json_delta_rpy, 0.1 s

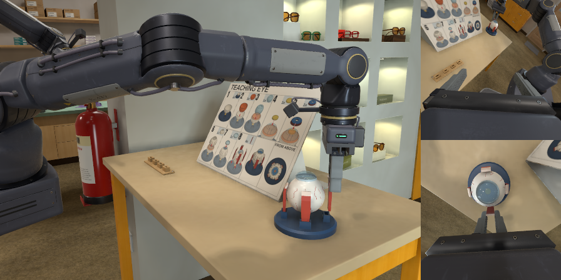R 465 -663 872, 0 0 -100, 91 42 0, 16. L 370 30 1071, 1 -82 -57, -92 -23 31, 110. Base. Camera -157 -869 1103, 75 63 -22, 63 -77 -3

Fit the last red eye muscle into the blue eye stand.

{"right": {"position": {"x": -0.3, "y": 0.8, "z": 0.2}, "grip": 0.09}}
